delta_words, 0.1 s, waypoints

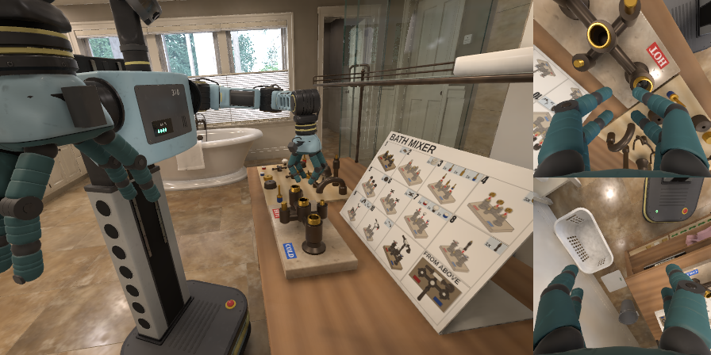R -188 113 212, 0 100 0, 29 0 96, 112, tips 19 -66 131, 19 66 131, -19 66 131, -19 -66 131. L 106 268 679, 2 100 -2, -81 3 59, 25, tips 19 21 130, 19 -21 131, -19 -21 130, -19 20 130. Base. Camera 416, -2 36 93, 100 7 0

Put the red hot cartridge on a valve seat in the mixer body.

R away 1 tipaway 0 L right 2 down 3 away 79 ccw 11 tipleft 1 close 6t500496499i500506498m500506498r500493498 B500500500
